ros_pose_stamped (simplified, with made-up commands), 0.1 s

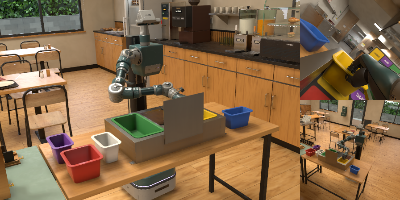R 623 -79 111, 53 -1 -85, 84 12 52, 0, tips 16 37 124, 22 54 126, 4 52 125, -12 50 122, -28 49 110. Base. Camera 1915 -1245 756, -79 53 -31, 57 82 -4
pose: {position: {x: 0.6233, y: -0.0788, z: 0.1114}, orientation: {x: 0.640, y: 0.717, z: 0.178, w: 0.210}}
gripper: {position: 0.0002}
thumb: {thumb_x: 0.0158, thumb_y: 0.0374, thumb_z: 0.1237}
index: {index_x: 0.0215, index_y: 0.0536, index_z: 0.1260}
middle: {middle_x: 0.0044, middle_y: 0.0516, middle_z: 0.1253}
ring: {ring_x: -0.0122, ring_y: 0.0496, ring_z: 0.1217}
little: {little_x: -0.0276, little_y: 0.0493, little_z: 0.1095}
base: {forward: 0.0000, left: 0.0000, turn_left: 0.000}

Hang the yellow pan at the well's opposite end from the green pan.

pose: {position: {x: 0.6222, y: -0.0769, z: 0.1109}, orientation: {x: 0.640, y: 0.717, z: 0.179, w: 0.211}}
gripper: {position: 0.0028}
thumb: {thumb_x: 0.0153, thumb_y: 0.0355, thumb_z: 0.1237}
index: {index_x: 0.0211, index_y: 0.0534, index_z: 0.1256}
middle: {middle_x: 0.0044, middle_y: 0.0542, middle_z: 0.1252}
ring: {ring_x: -0.0120, ring_y: 0.0503, ring_z: 0.1213}
little: {little_x: -0.0282, little_y: 0.0509, little_z: 0.1094}
